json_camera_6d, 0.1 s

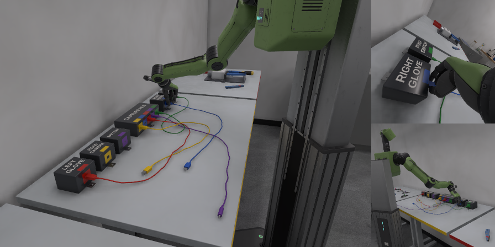R -86 -115 1408, 2 88 47, 50 -42 76, 9, tips 13 37 123, 24 62 126, 5 61 126, -10 43 56. Base. Camera 517, -1 -91 -41
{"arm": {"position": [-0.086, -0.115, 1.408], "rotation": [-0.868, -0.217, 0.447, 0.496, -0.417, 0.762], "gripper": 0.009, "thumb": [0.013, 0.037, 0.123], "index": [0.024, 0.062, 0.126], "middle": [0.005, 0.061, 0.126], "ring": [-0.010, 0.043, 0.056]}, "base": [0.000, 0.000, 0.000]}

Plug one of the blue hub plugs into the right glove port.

{"arm": {"position": [-0.093, -0.117, 1.407], "rotation": [-0.871, -0.231, 0.433, 0.491, -0.409, 0.769], "gripper": 0.000, "thumb": [0.017, 0.055, 0.116], "index": [0.022, 0.050, 0.122], "middle": [0.006, 0.049, 0.121], "ring": [-0.010, 0.042, 0.056]}, "base": [0.000, 0.000, 0.000]}
